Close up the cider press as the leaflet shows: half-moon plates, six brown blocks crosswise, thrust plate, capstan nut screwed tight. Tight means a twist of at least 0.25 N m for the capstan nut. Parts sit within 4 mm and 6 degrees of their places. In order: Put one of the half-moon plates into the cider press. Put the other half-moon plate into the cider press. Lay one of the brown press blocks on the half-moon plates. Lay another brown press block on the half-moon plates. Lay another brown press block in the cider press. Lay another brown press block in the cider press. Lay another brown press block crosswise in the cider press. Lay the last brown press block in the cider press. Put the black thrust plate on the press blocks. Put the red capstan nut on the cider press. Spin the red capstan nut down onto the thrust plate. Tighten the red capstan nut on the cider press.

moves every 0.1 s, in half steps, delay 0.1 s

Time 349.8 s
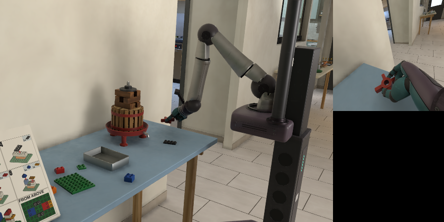C515 R509636704430567525534500594016t514525624i515568625m506544563r490542557l478542551e549518656

hold
hold
R492470502500494500500
R482440503500486500500e539452488
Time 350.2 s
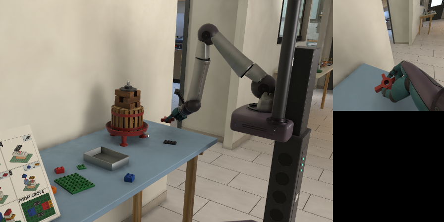C515 R509636704430567526534500594017t515525624i515568625m506545563r490543556l478542551e549518656

R470408507500476500500
R466392506500468500500
R462384508500464502500
R462380508500462502500
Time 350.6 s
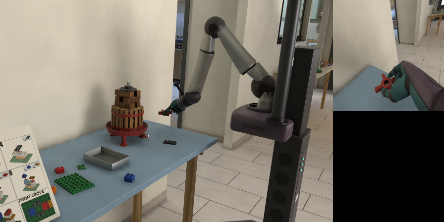C515 R505623705428567517523500597017t515525624i515568625m506545563r490543556l478542551e558507654

R460380508500460502500
R460378508500458502500
R460382506500456502500
R460384506498456502500
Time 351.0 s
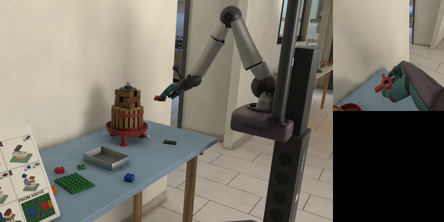C515 R497603705425566500500500600017t515525624i515568625m506545563r490543556l478542551e575496654

R458388504498456502500
R454390502500456502500
R452398498500458500500
R450406496500462500500
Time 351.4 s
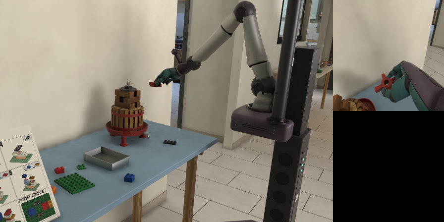C515 R489585705428566480474501597017t515525624i515568625m506545563r490543556l478542551e591491659

R443412487500462500500
R431416477500460502500
R422432460500458502500
R415454442500456502500t501515496
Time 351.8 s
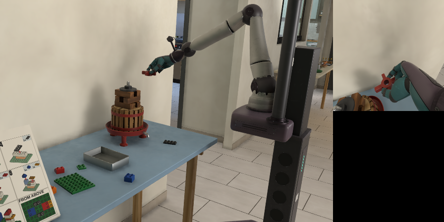C515 R479570702435567464452501588017t515525624i515568625m506545563r490543556l478542551e602494675

R416476422500458500500e464570590
R422490406500458500500e450568572
R437496395500460500500e450556550
R453498388500462500500e450546532
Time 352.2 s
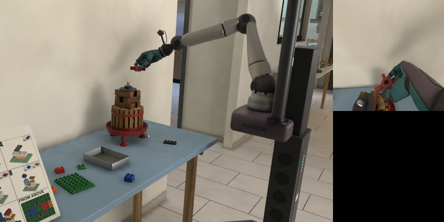C515 R465565690446567449432501573016t515525624i515568625m506545563r490543556l478542551e598505691

R467502386500468500500e455532516
R477508393500474500500
R486520417500482500500
R494534452
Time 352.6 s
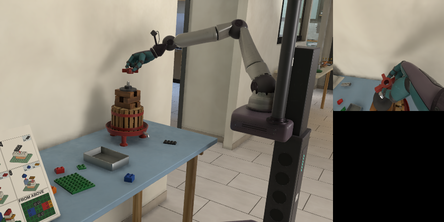C515 R458565671458568440419501558016t515525624i515568625m506545563r490543556l478542551e590511694

R499532480
R502520494500498502500
hold
R504500500
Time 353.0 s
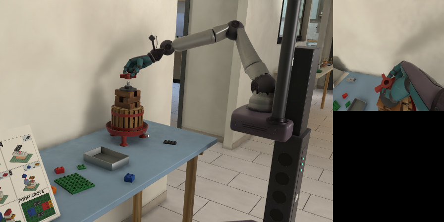C515 R457571664461568438416501554017t515525624i515568625m506545563r490543556l478542551e587513694

hold
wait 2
R504498500
R504502500
R504504502502502500500
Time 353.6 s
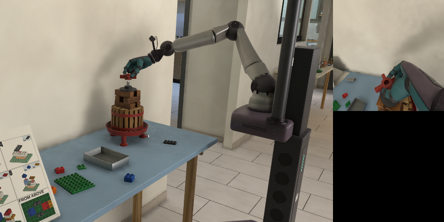C515 R458571664461568438416501554017t515525624i515568625m506545563r490543556l478542551e587513695

R504506500
R502506500
R502508500500500500500
R502510502
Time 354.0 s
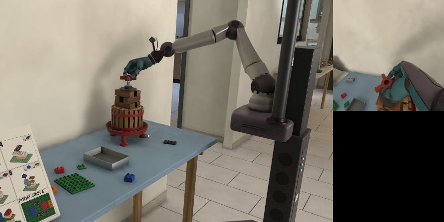C515 R458573664460568439416500555017t515525624i515568625m506545563r490543556l478542551e586512694

R504510500
R504510500
R504508500
R502506500
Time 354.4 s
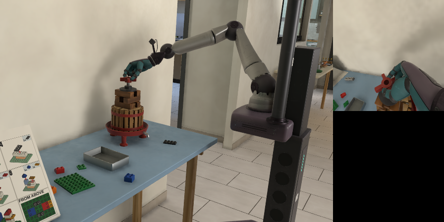C515 R458574664460568438416500555017t515525624i515568625m506545563r490543556l478542551e586513694

hold
hold
R502498500510500492500t500511498i501490498
R500496500521500487500t500503499i500497499
R500494498529500481500t500499500i500501500
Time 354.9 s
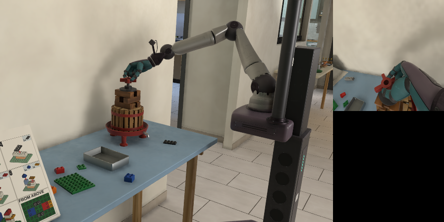C515 R458575664461569439416501554017t515525624i515568625m506545563r490543556l478542551e585513694

R500494498529500479500t500497500i500504500
R500494498531500479500t500495500i500506500m500500501r500500501
R498496496531500481500t500482500i500518500m500499505r500498503l500500503
R498496494531500481500t500479499i500520500m500499506r500498506l501498505
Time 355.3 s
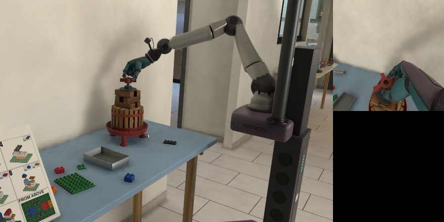C515 R457575664470582452416501554022t515521624i515572625m506545563r490543556l478542551e582506684

R498496494531500481500t500485500m500500506r500499504l501497504e474486455
R500496494531500481500m500500506l501498504
R500498494531500479500t500499500m500499505r500500502l500499504
R502498494531500479500m500499504l500500503
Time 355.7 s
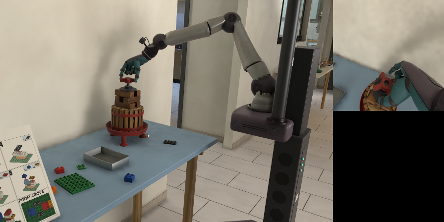C515 R457575664479592468416500554051t515502624i515591625m506544570r490541561l479539556e577503675

R504498492529500481500r500500502
R510496498521500487500r500500502
R518496505r500500502
R529498513504500498500r500500502
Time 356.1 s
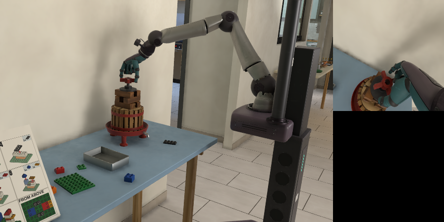C515 R458576663490598483416501554050t515502624i515591625m506543574r490541564l478539559e573502668

R539500514
R554500511
R566498501
R571500483
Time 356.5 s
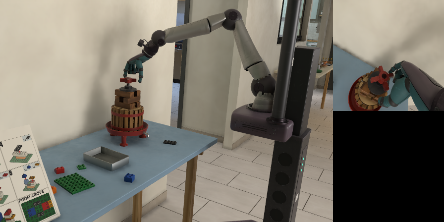C515 R463576666491598485416500554051t515502624i515593625m506543574r490541566l478539559e578499668

R564500461i500497500
R543500442
R519500433i500496501
R489500433i500496501e479502485
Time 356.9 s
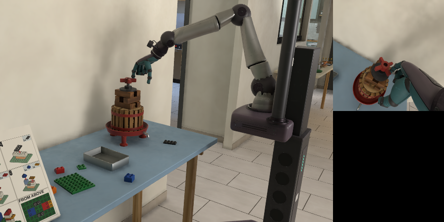C515 R474576661490598485416500555051t515502624i515593625m506543574r490541566l478539559e586494663

R467500442e460514494
R446500461e444526505
R437500483
R435500513i501501500
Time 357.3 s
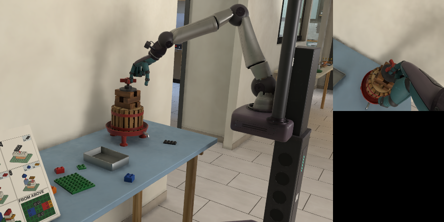C515 R469576651491598485416501555049t515502624i514588626m506543574r490541566l478539559e581495661

R444500535i501502500
R465500556i501503500
R487500569i500504499
R515498571i500504499
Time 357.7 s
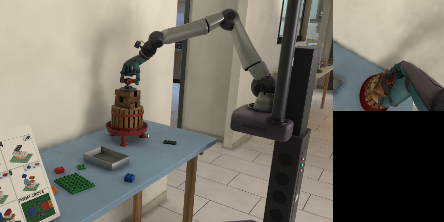C515 R460576653491599485416501554048t515502624i516588626m506543574r490541566l478539559e573500664

R539498560i499504499
R558498541
R569498517i499502500
R571500489i499500500e553470487
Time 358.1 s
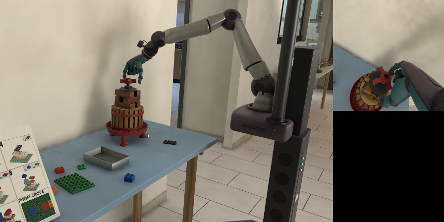C515 R463577665491598485416500554051t515502624i516593625m506543574r490541566l478539559e577499668

R562500467e545472478
R543500446i499497500e525480473
R521500435i499496501
R493500432i500495501
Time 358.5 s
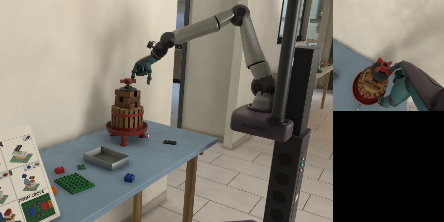C515 R473577661491598485416500555052t515502624i515596625m506543574r490541566l478539559e585494664

R471500439i501494501
R448500457
R437500479
R435500509
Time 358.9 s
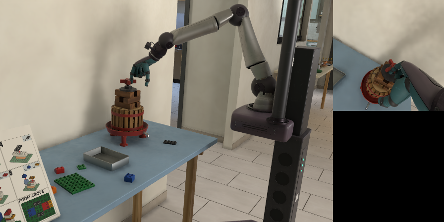C515 R470577651491598485416500555049t515502624i514589626m506543574r490541566l478539559e581495661

R442500533i501502500
R461500556i501503500
R483500567i501504500
R511500569e514506535
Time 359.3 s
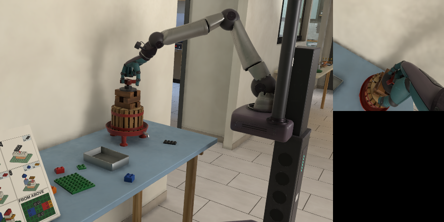C515 R460577653491599485416501554048t515502624i515587626m506543574r490541566l478539559e572500664

R535500562i499504499
R556500545
R569498523
R570498493
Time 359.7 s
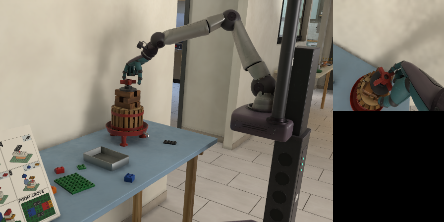C515 R463578665491598485416500554051t515502624i516593625m506543574r490541566l478539559e577500668

R564498469i499499500
R547500448i499498500
R525500435i499496501
R497500432
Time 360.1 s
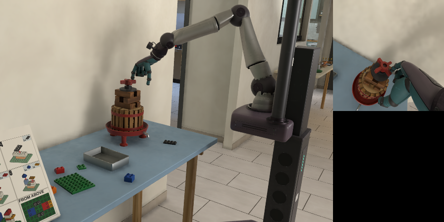C515 R473578662491598485416500555052t515502624i515595625m506543574r490541566l478539559e585494664

R473500437i501495501
R452500456i501495501e450524502
R439500475
R436500505i502500500
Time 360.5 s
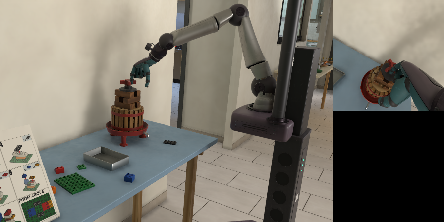C515 R470578651491598485416500555049t515502624i514589626m506543574r490541566l478539559e581495661

R441500529
R457500552i502504499
R479500565
R507500570i500505499
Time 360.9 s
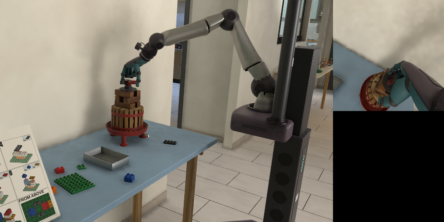C515 R459578654491598485416501554048t515502624i516587626m506543574r490541566l478539559e572501664

R531500564i499504500
R554500547i498504500
R567498527
R570498499i498500500e554470493
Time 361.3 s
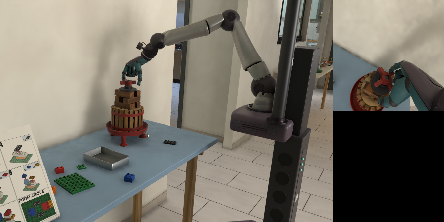C515 R462579664491598485416500554051t515502624i516593625m506543574r490541566l478539559e576500668

R565498475
R550500452i499497500
R529500437i499496500
R503500432i500495500
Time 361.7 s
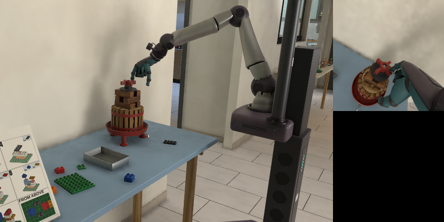C515 R473579662491598485416500555052t515502624i514596625m506543574r490541566l478539559e585495665

R477500435i501495501
R454500452i502495501
R439500471
R434500499
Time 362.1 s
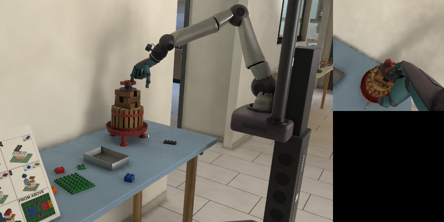C515 R471579651491598485416500555049t515502624i514589625m506543574r490541566l478539559e581495661

R439500525i501502500
R458500548i501503500e468530531
R477500561t500507500i500496500e486522535
R497500560t500513500i500490499
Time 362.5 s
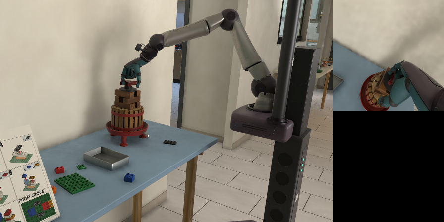C515 R460579653491598485416501554048t515502624i516587626m506543574r490541566l478539559e572501664

R508500546t500513500
R511498529t500505500i499498500
Rt500508500i499493500m500500498r500500498l501500498
Rt500514499i500487499m500500497r500500497
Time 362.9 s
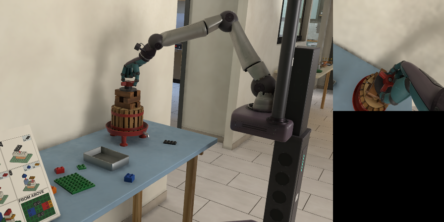C515 R459580661491598485416501554034t516512624i516580625m506543574r490541566l478539559e573502668

Ri500487498m500500497l501500497
Rt499497500i499500500m500500502r500500502l500500502
Rt499492501i499501500r500500502l500500502
Rr500500502
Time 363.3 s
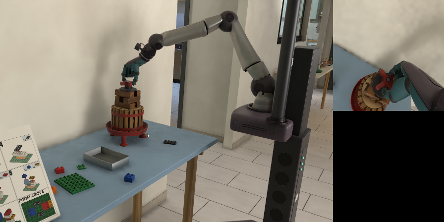C515 R459580662491598485416500554021t516524624i516577625m506543572r490540563l479539557e573502668

R502498500r500500501l500500501
R494498504t500499500
R492498506
R490498506
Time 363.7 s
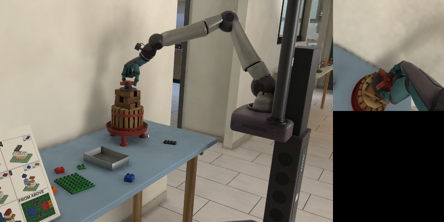C515 R459580662491598485416500554030t515516625i515579626m506543574r490540566l479539560e573502668

R494498504
R496498504
R498498504500506500500
R502498504500516500500
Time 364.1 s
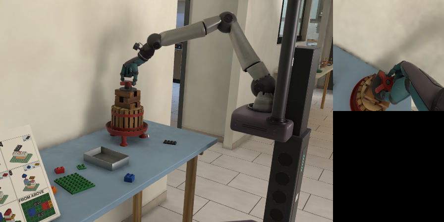C515 R457579663491598485416500554030t515516625i515578626m506543574r490540566l479539560e571503669

R504500502500528500500
R504498500500538500500
R504498498500544500500
R504496500502546500500
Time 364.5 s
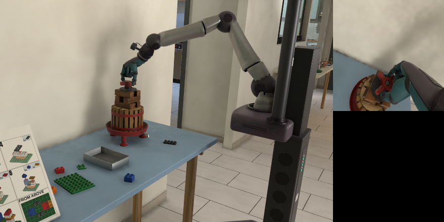C515 R457580664489598486424501565030t515516625i515578626m506543574r490540566l479539560e570502665

R504496500502546502500
R504498500502542500500
R502498498500536500500t502500500e477510479
R502498498500532500500
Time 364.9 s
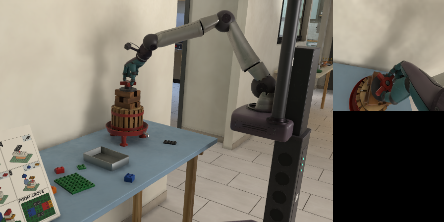C515 R457580664486598490444500583030t514515625i515578626m506543574r490540566l479539560e567502658

R502498498500530500500
R504498498500530500500
R504498498500528500500t503501500
R504498500500522500500
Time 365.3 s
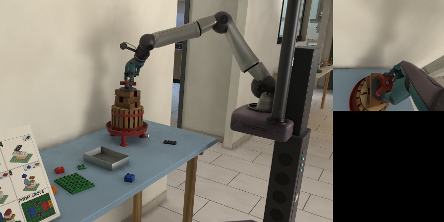C515 R457580663484598493461500592030t513515624i515578626m506543574r490540566l479539560e563504655

R502498500502514500500
R502498500500510500500t504501499i500499499
R502498500500510500500
R502498500500510500500t505501500
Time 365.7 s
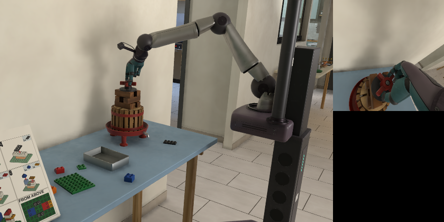C515 R457580663484599495470500596030t513515624i515578625m506543574r490540566l479539560e561505653

R502498500500510500500i500499500
R502498500500510500500
R502498500500512500500
R502498500500512500500t506502500i499499500
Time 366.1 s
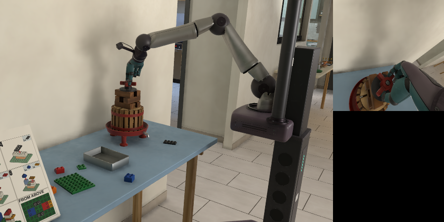C515 R457580663483599496476500597030t514515624i515578625m506543574r490540566l479539560e560505652

R502498500500510500500
R502498500500510500500
R502498500500510500500
R502498500500512500500t507502501
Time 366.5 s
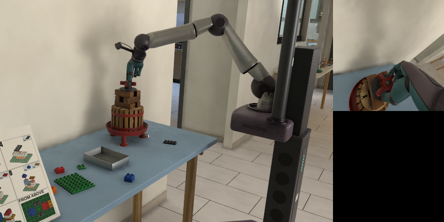C515 R457580663484599497481500598030t514515624i515578625m506543574r490540566l479539560e559506651

R502498500500512500500i500498501
R502498500500498500500
hold
hold
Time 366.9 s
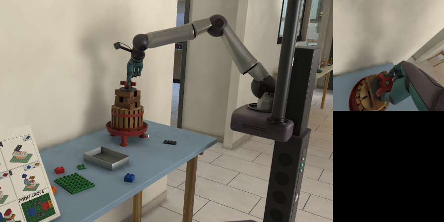C515 R457580663484599498486500599030t514515625i515578626m506543574r490540566l479539560e558507650

Rt507503500
Ri499499499
R502498500500502502500
R502498500500510502500t506503499
R502498498500518502500
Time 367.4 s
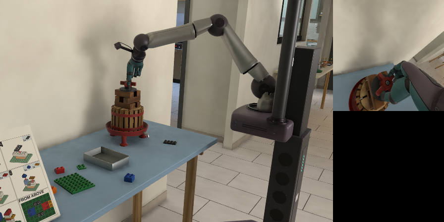C515 R457580663483599497483500599030t515515625i515577625m506543574r490540566l479539560e558507650

R502498498500524502500
R502498498500524500500
R502498500500526500500
R502498500500524500500t508503500
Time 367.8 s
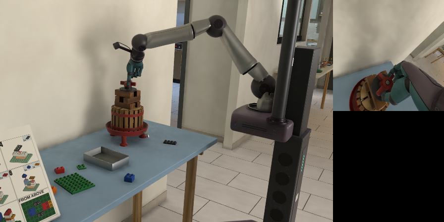C515 R457580663482598499494500600030t514516624i515578625m506543574r490540566l479539560e556508648

R502498500500518500500
R502498500500514500500
R504498500500496500500t510503500
hold
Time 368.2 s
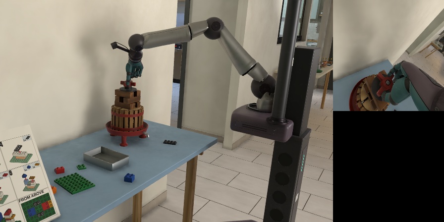C515 R457580663483599501504500600030t513516624i515578625m506543574r490540566l479539560e554510647

hold
Rt510502500
hold
R502498502500498502500t510495501i499505500
R502496502500486502500t509493501i498506500
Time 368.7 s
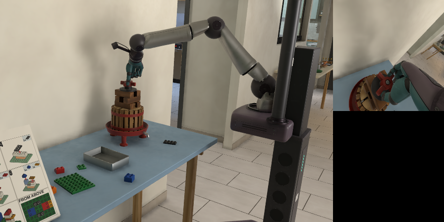C515 R457580663483599500500500600030t515516624i515578625m506543574r490540566l479539560e555509647

R502494504500472502500t509493500i498506499
R500486504500464500500t507495500i499504500
R502474504500462500500i501501500
R502458502500462500500t502499500
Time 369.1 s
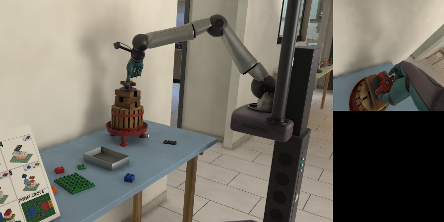C515 R457579663483598498487500599041t521508625i513585625m506543574r490540566l479539560e558507649

R506440502498468504500t498500499i501499500
R514424501495476512500t493502500
R526418499493484522500t493502500
R548428494489486529500t495502500
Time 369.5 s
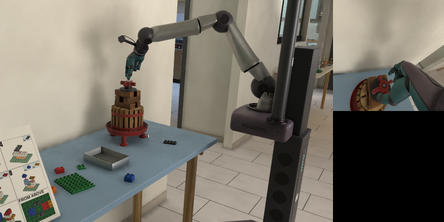C515 R457570663481598494468500595041t520508624i515585625m506543574r490540566l479539560e565501652

R566446493486488533500
R580462492484488535500
R585472490484486537500
R587478488482486537500
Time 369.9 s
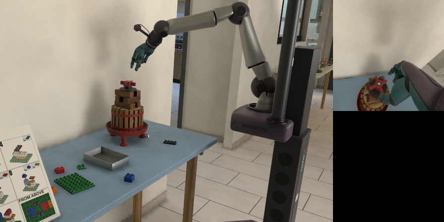C515 R466560662465592485460500592039t516510624i515585625m506543574r490540566l479539560e584491651

R585480488482488535500
R583480490482488531500
R568484493487490523500
R544488496491494514500
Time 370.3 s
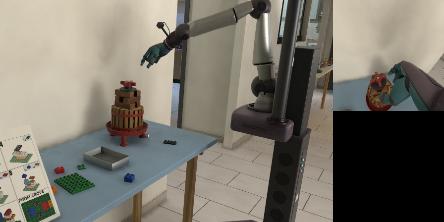C515 R479556659448581473453500588039t515510624i515585625m506543574r490540566l479539560e604485644

hold
R506498500498500502500
hold
hold
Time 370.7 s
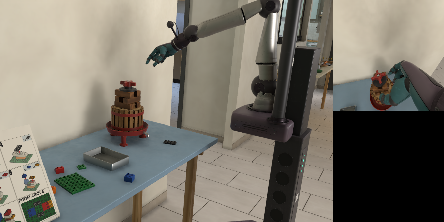C515 R485554659444576469451500587039t515510624i515585625m506543574r490540566l479539560e610484640

hold
hold
hold
hold
